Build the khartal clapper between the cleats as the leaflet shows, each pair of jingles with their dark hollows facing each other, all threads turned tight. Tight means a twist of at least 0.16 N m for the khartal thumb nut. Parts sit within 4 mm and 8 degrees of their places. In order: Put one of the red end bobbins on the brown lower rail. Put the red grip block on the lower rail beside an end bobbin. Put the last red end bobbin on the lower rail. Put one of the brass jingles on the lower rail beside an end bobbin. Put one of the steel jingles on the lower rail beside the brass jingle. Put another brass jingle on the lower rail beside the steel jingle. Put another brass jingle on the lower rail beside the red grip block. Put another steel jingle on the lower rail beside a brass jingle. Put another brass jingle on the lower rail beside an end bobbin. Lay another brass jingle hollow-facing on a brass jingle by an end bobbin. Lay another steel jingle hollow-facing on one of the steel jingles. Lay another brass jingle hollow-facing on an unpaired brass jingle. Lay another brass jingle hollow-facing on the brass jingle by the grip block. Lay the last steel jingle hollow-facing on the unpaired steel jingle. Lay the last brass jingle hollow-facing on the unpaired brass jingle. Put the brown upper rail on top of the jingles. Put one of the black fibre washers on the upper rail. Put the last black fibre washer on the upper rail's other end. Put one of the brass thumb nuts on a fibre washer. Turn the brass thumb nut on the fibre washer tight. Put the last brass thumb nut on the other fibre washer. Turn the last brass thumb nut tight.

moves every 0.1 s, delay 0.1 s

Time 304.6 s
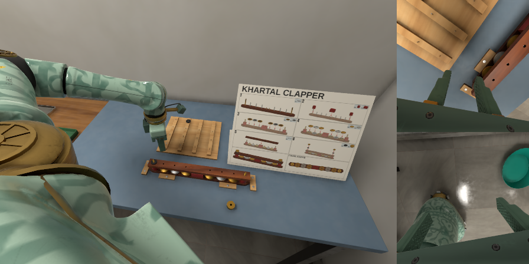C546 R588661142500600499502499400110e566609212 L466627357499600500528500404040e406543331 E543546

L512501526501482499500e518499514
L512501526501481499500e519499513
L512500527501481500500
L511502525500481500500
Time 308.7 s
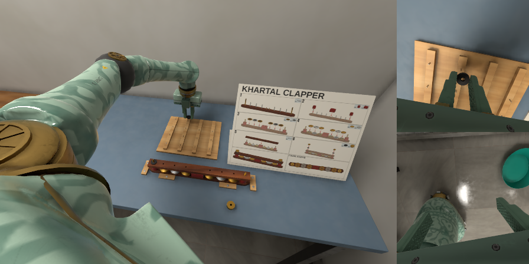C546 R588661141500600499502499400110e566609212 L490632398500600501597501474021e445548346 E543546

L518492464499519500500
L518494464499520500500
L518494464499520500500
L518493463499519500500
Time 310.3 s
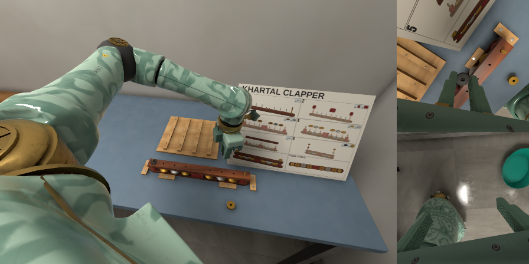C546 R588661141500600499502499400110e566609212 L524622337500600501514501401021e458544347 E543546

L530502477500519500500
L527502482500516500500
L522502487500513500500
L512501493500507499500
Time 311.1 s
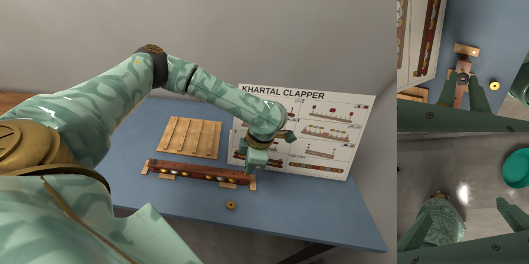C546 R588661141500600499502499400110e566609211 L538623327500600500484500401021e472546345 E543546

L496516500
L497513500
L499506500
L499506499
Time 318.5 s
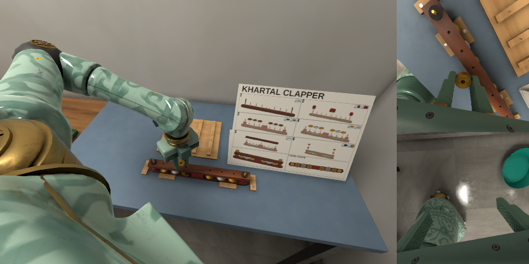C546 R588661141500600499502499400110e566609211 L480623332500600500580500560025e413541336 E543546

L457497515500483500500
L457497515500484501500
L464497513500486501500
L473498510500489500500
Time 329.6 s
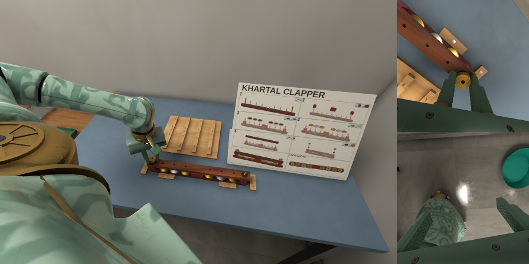C546 R588660141500600499502499400110e566609211 L458629339500600500401500483023e397540323 E543546

L500500500500553501500
L500500500500554501500
L500500500500554501500
L500500500500554501500
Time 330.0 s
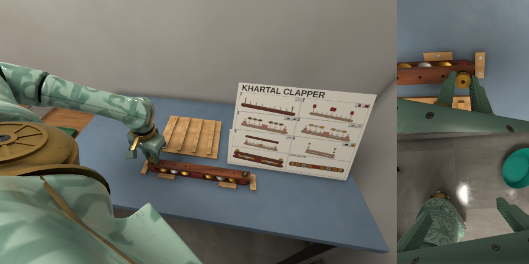C546 R588660141500600499502499400110e566609211 L458629339500600500420500560023e397540323 E543546

L500500500500554501500
L500500500500554501500
L500500500500550501500
L500500500500531500500
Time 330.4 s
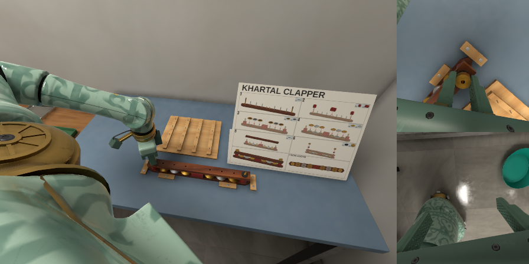C546 R588660141500600499502499400110e566609211 L458629339500600500488500599023e397540323 E543546

L500500500500511500500
hold
hold
L500500500500500500513
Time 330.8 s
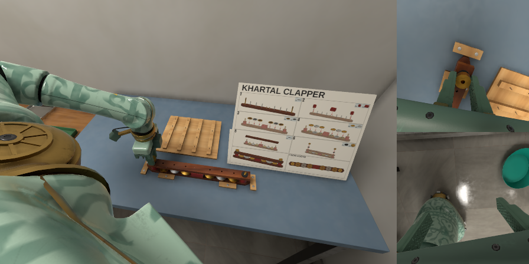C546 R588660141500600499502499400110e566609211 L458629339500600500506500600023e397540323 E543546

hold
hold
hold
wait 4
L500500500500478500500
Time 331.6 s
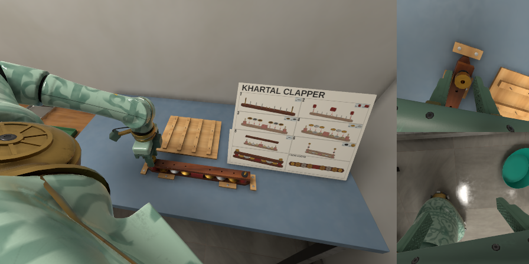C546 R588660141500600499502499400110e566609211 L458629339500600500506500600036e397540323 E543546

L500500500500455500500
L499500499500446500500
L500499500501446499500
L500499500501446499500
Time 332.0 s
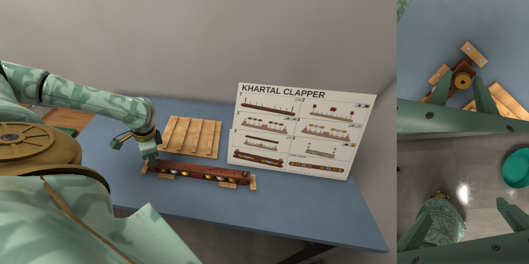C546 R588660141500600499502499400110e566609211 L458630339500600500446500584036e397539323 E543546

L500500499500446500500
L500500500500446500500
L500499500500446499500
L500499500500446499500
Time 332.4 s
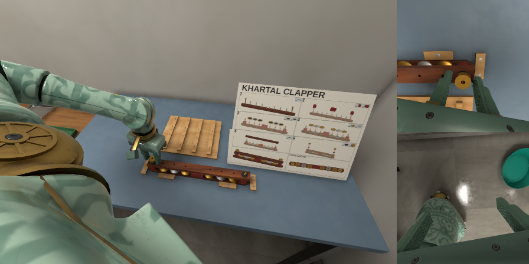C546 R588660141500600499502499400110e566609211 L458629339500600500402500518036e397539323 E543546

L500500499500447500500
L500500500500446500500
L500500500500446499500
L500500500500446499500
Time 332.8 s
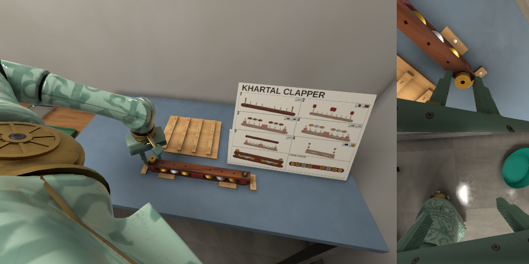C546 R588660141500600499502499400110e566609211 L458629339500600500419500441036e398539323 E543546

L500499499500446500500
L500499500500446500500
Re500500500 L500500500500446499500e499503498
L500500500500446499500
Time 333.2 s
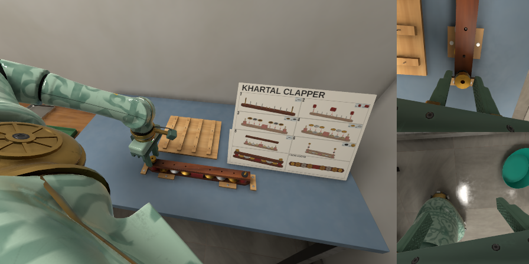C546 R588660141500600499502499400110e566609211 L458629339500600500487500401036e397539323 E543546

L500499500500446500500
L499500499500447500500
L500500500500447499500
L500500500500446499500
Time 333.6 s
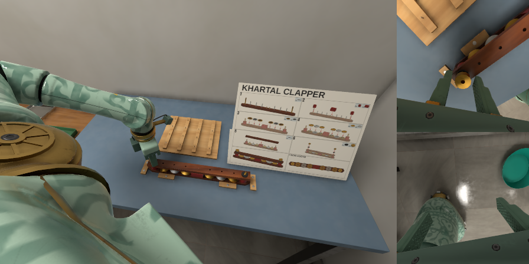C546 R588660141500600499502499400110e566609211 L458629339500600500563500422036e397539323 E543546

L500500499500446500500
L500499500500446500500
L500499500500446499500
L500500500500446499500
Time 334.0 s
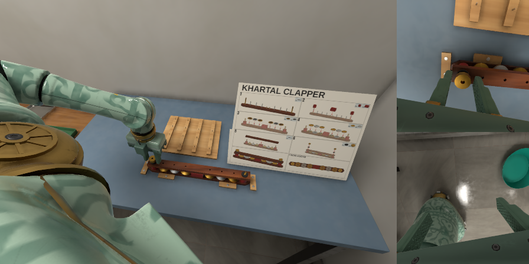C546 R588660141500600499502499400110e566609211 L458629339499600500600501493036e397539323 E543546

L500500500500450499500
L500500499500469500500
L500500499500489500500
L500499500
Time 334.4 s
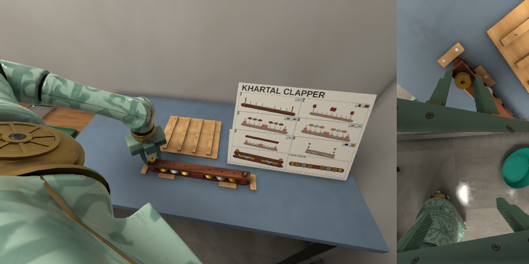C546 R588660141500600499502499400110e566609211 L458629339500600500587500549036e398539323 E543546

hold
L500500500500501500464
hold
hold
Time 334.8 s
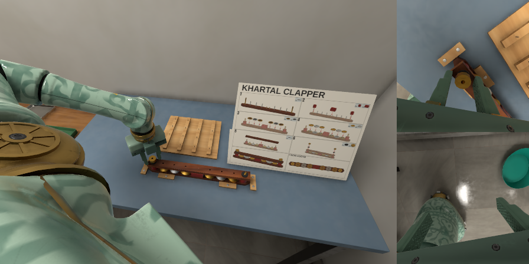C546 R588660141500600499502499400110e566609211 L458629339500600500587500549025e398539323 E543546

hold
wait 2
L500500500500522500500
L500500500500545500500
L500500500500553501500
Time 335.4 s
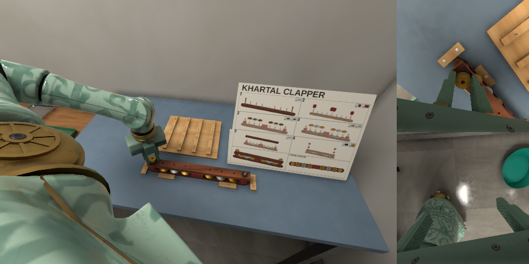C546 R588660141500600499502499400110e566609211 L458629339500600500596500528025e398539323 E543546

L500500500500554501500
L500500500500554500500
Re500500500 L500500500500554500500e498503498
L500500500500554501500
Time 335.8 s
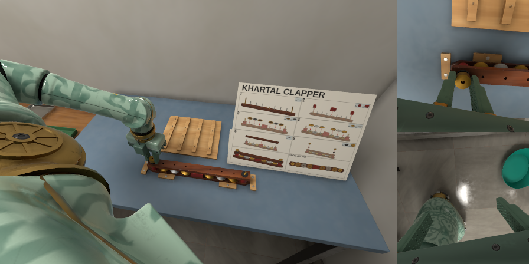C546 R588660141500600499502499400110e566609211 L458630339500600500586500450025e397539323 E543546

L500500500500554501500
L500500500500554501500
L500500500501554501500
L500500500501554500500
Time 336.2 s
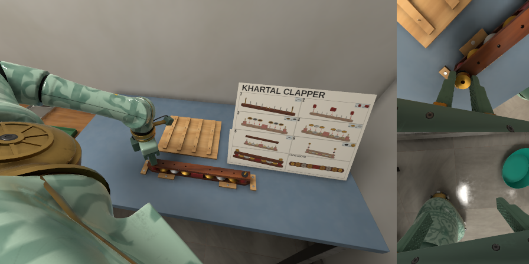C546 R588660141500600499502499400110e566609211 L458630339500600500523500403024e398540323 E543546

L500500500500554500500
L500500500500554501500
L500500500500553501500
L500500500500554500500
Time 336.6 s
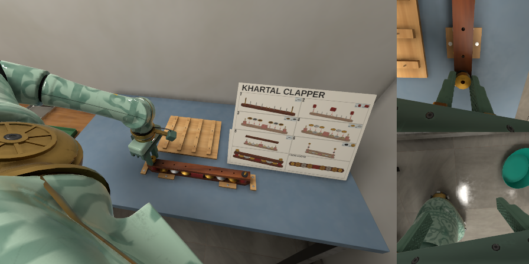C546 R588660141500600499502499400110e566609211 L458630339500600500445500417024e398539323 E543546

L500500500500554500500
L500500500500554501500
L500500500500553501500
L500500500500554500500
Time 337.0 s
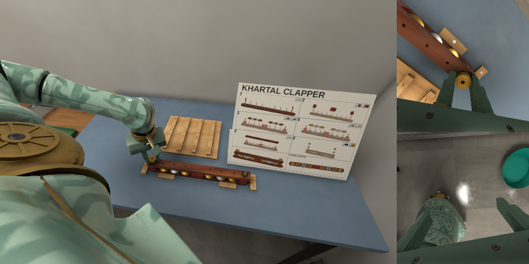C546 R588660141500600499502499400110e566609211 L458630339500600500401500483024e398539323 E543546

L500500500500554500500
L500500500500554501500
L500500500500554501500
Re500500500 L500500500500554500500e498503498
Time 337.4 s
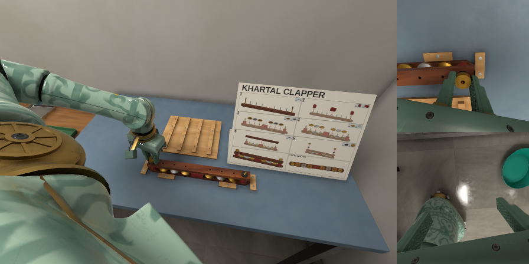C546 R588660141500600499502499400110e566609211 L458630339499600500420500560024e398539323 E543546

L500500500500554500500
L500500500500553500500
L500500500500550501500
L500500500500531501500
